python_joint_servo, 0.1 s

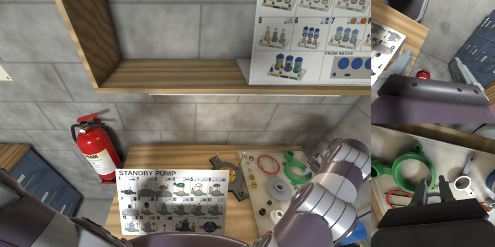R joints 48 65 7 54 1 53 -160, 425 -595 74, 1 0 -100, -93 -37 -1, 29. L joints 69 -10 22 136 0 32 -52, 136 386 216, 0 -1 -100, -30 95 -1, 94. Torso joints 804. Base. Camera 23 0 805, 72 1 -69, 1 -100 0
right.servo_j([0.841, 1.130, 0.128, 0.949, 0.010, 0.927, -2.801])
right.gripper.move(0.029)
left.servo_j([1.209, -0.171, 0.392, 2.367, 0.004, 0.559, -0.910])
left.gripper.move(0.094)
torso.move(0.804)
base.move(0.000, 0.000, 0.000)

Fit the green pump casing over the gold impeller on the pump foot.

right.servo_j([0.847, 1.168, 0.128, 0.923, 0.005, 0.912, -2.771])
